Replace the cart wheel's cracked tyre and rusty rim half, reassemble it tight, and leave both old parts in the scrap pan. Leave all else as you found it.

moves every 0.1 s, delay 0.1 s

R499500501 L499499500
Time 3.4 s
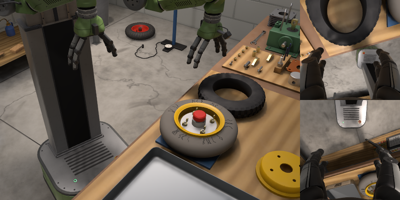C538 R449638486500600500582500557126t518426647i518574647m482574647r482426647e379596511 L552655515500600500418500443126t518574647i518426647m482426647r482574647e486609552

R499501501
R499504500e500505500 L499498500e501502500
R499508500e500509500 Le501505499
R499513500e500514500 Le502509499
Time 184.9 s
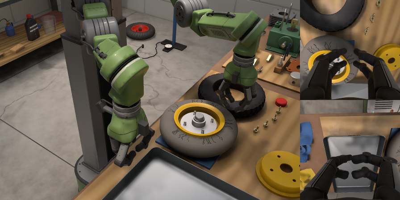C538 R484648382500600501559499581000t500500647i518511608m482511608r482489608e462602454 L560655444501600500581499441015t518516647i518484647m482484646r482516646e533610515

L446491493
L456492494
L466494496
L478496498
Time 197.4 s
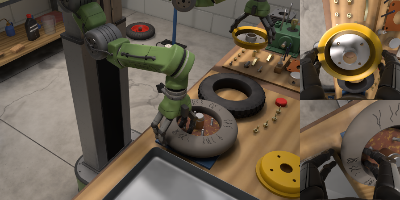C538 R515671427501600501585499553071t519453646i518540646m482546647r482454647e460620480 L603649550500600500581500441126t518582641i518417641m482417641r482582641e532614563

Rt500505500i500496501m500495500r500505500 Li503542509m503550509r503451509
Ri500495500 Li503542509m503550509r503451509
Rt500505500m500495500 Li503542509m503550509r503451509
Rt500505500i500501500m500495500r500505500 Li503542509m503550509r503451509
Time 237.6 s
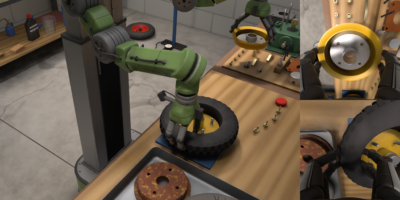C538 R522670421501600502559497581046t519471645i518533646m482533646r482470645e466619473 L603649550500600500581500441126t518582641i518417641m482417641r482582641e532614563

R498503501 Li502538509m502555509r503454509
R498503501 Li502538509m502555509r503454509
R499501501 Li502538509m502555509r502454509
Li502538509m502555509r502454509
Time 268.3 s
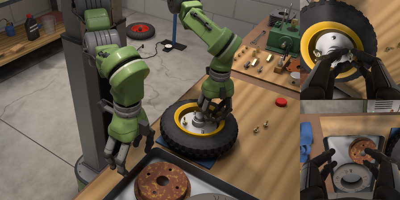C538 R484648382500600500559500581072t519456647i518544647m482544647r482456647e463610452 L547666442500600500599500516009t519512646i518487647m482492646r482512647e525598516

Lt500503500m500493501r500504500
Lr500504500
L500496501
L501491501i500499500
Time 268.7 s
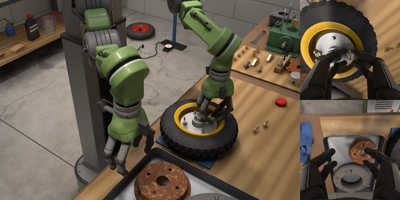C538 R484648382500600500559500581072t519456647i518544647m482544647r482456647e463610452 L547666442500600500599500516013t519515646i518485647m482485646r482514646e525598516

L501485501r500501501
L500481502
L506478504r500499500
L516477506
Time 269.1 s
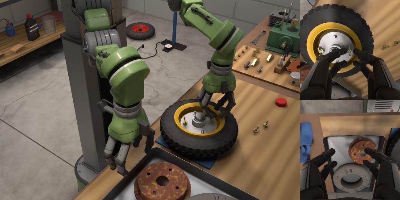C538 R484648382500600501559500581072t519456647i518544647m482544647r482456647e463610452 L547660442500600500599500516014t519515646i518484647m482485646r482516647e525596516

L532485510
L547496514
L556505517
L559506517
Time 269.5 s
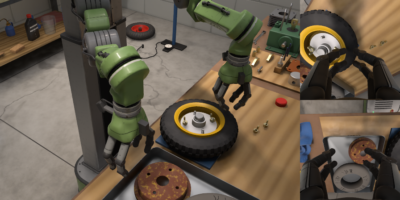C538 R484648382500600501559499581072t519456647i518544647m482544647r482456647e463610452 L562656446500600500599500516014t519515646i518484647m482485646r482515646e531594517

L555509516500506500500
L549511515500514499500
L541512513499525499500
L534513511499535499500
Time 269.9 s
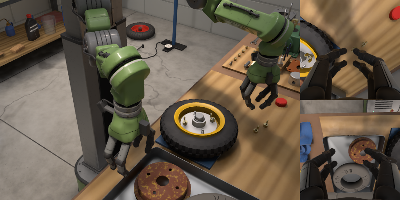C538 R485648382500600500559500581072t519456647i518544647m482544647r482456647e463610452 L584660451500600500600500503014t519515646i518484647m482485646r482515646e542593516

L528513509500539499500
L523511507500536499500
L518509506499528500500
L513507505499521500500
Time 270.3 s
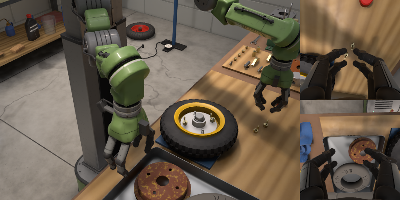C538 R484648382500600500559500581072t519456647i518544647m482544647r482456647e463610452 L596665454500600501589500454014t519515646i518484647m482485646r482515646e549595516

L507504504500513499500
L502501503500505499500
hold
hold
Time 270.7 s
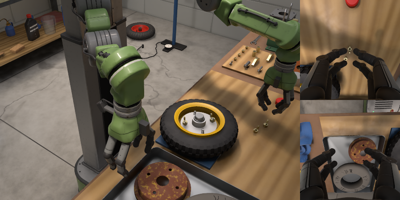C538 R484648382500600500559500581072t519456647i518544647m482544647r482456647e463610452 L598667455500600500581500441014t519515646i518484647m482485646r482515646e551595515

hold
L499508501t500501500m500499500r500501500
L498518500500501500500
L497525500
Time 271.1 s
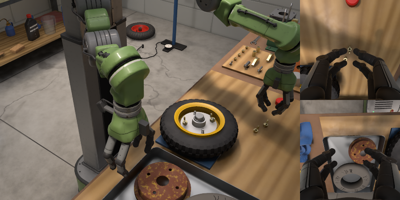C538 R484648382500600500559500581072t519456647i518544647m482544647r482456647e463610452 L598669455500600500581500441015t519515646i518484647m482485646r482516646e551595515

L498525500
L498522500
L499517501
L499514502
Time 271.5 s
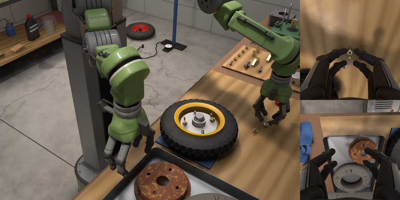C538 R484648382500600500559500581072t519456647i518544647m482544647r482456647e463610452 L598679454500600501580501441015t519516646i518484647m482484646r482516646e552596513

L499512502
L499506502
L499502502
hold
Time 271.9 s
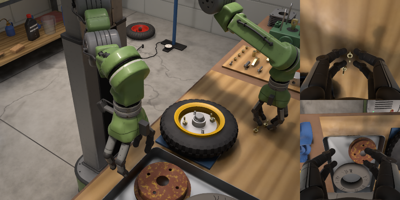C538 R484648382500600500559500581072t519456647i518544647m482544647r482456647e463610452 L598683454500600501580500441015t519516646i518484647m482484646r482516646e553596512

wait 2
Lt500495500i500505500m500505500r500495500
hold
Li500506500
Lt500495500i500506500m500505500r500495500
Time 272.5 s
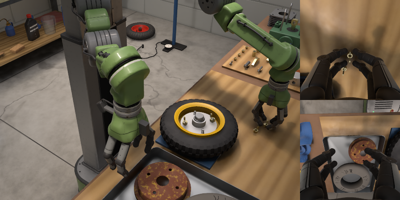C538 R484648382500600500559500581072t519456647i518544647m482544647r482456647e463610452 L598684454500600500580500441009t519512646i518487647m482487647r482513647e553596512

Li500506500m500505500r500495500
Lt500496500i500506500m500505500r500495500
Lt500501500i500501499m500505500r500495500
Lt500497499i500505498m500503499r500497499
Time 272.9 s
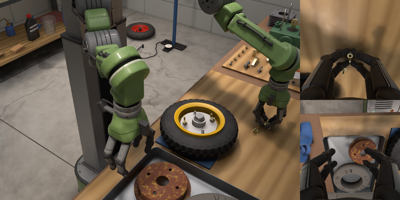C538 R484648382500600500559500581072t519456647i518544647m482544647r482456647e463610452 L598683454500600500580500441001t519509647i518492648m482492647r482509647e553596512

Lt500493496i500511494m500509495r500491495
Lt500490496i500513494m500511494r500489494
hold
Lt500492497
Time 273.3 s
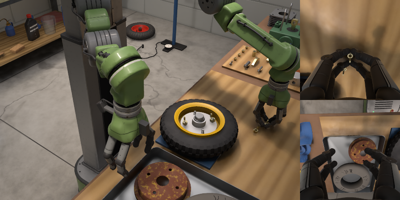C538 R484648382500600501559500581072t519456647i518544647m482544647r482456647e463610452 L598684454500600500580500441000t519508646i518493647m482494646r482507646e553596512

L499495502r500491496
L499490502
L499481502
L499472502
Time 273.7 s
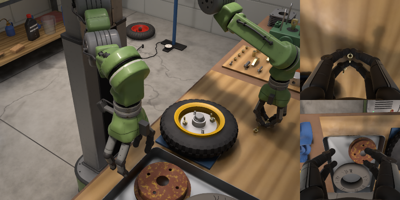C538 R484648382500600501559500581072t519456647i518544647m482544647r482456647e463610452 L598682454500600500580500441000t519508646i518493647m482494646r482507646e552596513

L498462501
L494452499t499490495i500515493m500512494r500488494
L482453494500505500500i500516492m500514493r500487493
L464464486500514501500t499489494i500517492r500486493
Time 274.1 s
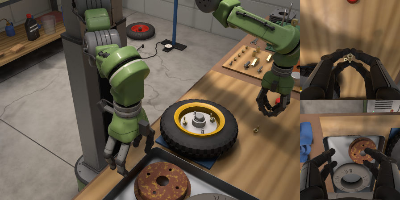C538 R484648382500600501559500581072t519456647i518544647m482544647r482456647e463610452 L597668454501600500580500441000t519508646i518493647m482494646r482507646e550595515

L448479480500521501500
L441488476500523501500t500489495r500487494
L440494476501523500500
L441495476501522500500
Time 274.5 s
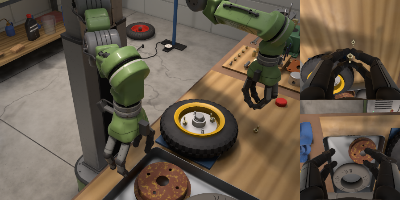C538 R484648382500600501559500581072t519456647i518544647m482544647r482456647e463610452 L579657446500600499564499423000t518507646i518494647m482494646r482506645e540595514

L441495477500522501500t500492497i500512495m500509496r500492497
L442494477500522501500t500492496i500513494m500510495r500491496
L446495478500521501500i500512494m500509496r500492496
L451496480500518501500r500491496
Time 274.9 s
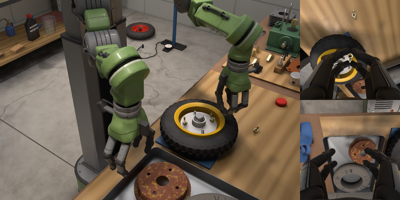C538 R484648382500600501559500581072t519456647i518544647m482544647r482456647e463610452 L555655436501600500537500407000t519508646i518494647m482494646r482507646e530595510

L463502486499514501500
L477511492499509500500
L489518498
L496519500500501500500
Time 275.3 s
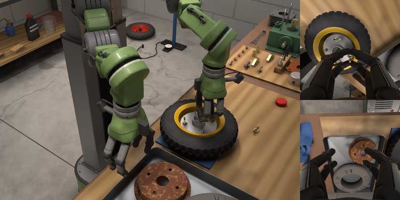C538 R484648382500600501559500581072t519456647i518544647m482544647r482456647e463610452 L539657429500600500517500401000t519508646i518494647m482494646r482507646e523594506

L499514501
hold
hold
hold
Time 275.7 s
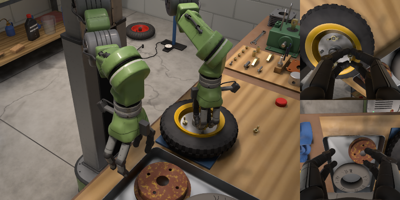C538 R485648382500600500559500581072t519456647i518544647m482544647r482456647e463610452 L538663429500600500516500401000t519508646i518494647m482494646r482507646e522596505

hold
hold
L500500502
L500501502
L499502503
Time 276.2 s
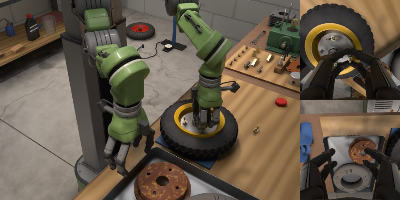C538 R484648382500600500559500581072t519456647i518544647m482544647r482456647e463610452 L538663429500600500516500401000t519508646i518494647m482494646r482507646e522596505

L499503503
L499504503
L499504502
L500503501
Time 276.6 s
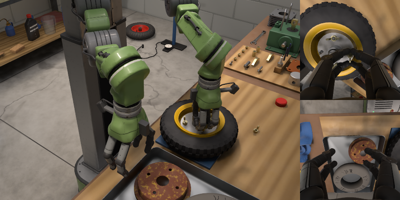C538 R484648382500600500559500581072t519456647i518544647m482544647r482456647e463610452 L537664430500600500516500401000t519508646i518494647m482494646r482507646e522597506

L500503501
L500503502
hold
hold
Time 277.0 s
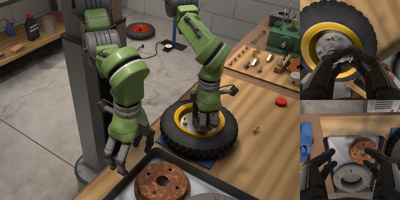C538 R484648382500600501559500581072t519456647i518544647m482544647r482456647e463610452 L537666430500600500516500401000t519508646i518494647m482494646r482507646e522597505

hold
Lt499496498i500506497m500504498r500496498
L500500501t500499500i500501500m500501500r500499500
Lt500501500i500499500m500499500r500501500
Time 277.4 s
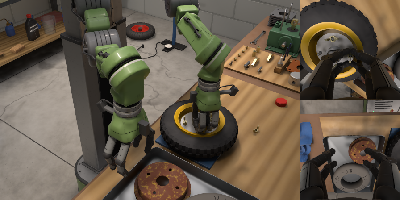C538 R484648382500600500559500581072t519456647i518544647m482544647r482456647e463610452 L537666430500600500516500401000t519508646i518493647m482493646r482507646e522597506

Lt500502500i500499500m500499500r500502500
Lt500502500i500498500m500498500r500502500
Lt500503500i500497500m500497500r500503500
Lt500505500i500493500m500493500r500505500
Lm500494500r500505500
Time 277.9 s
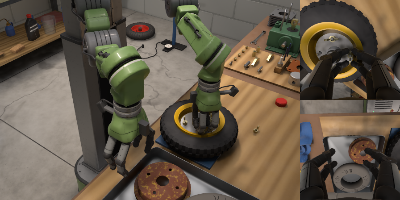C538 R484648382500600500559500581072t519456647i518544647m482544647r482456647e463610452 L538666429500600500516500401005t519511647i518490647m482490646r482510646e522597505

hold
Lr500504501
L499495501t499503501r500504501
L500491501r500504501
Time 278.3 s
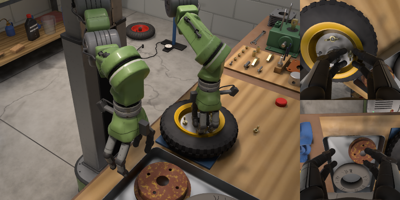C538 R484648382500600500559500581072t519456647i518544647m482544647r482456647e463610452 L537666430500600500516500401013t519514646i518485647m482485646r482513646e522597505

L500484502t500501500
L500477502r500501500e501496500
L509476505r500499500
L525480511r500499500
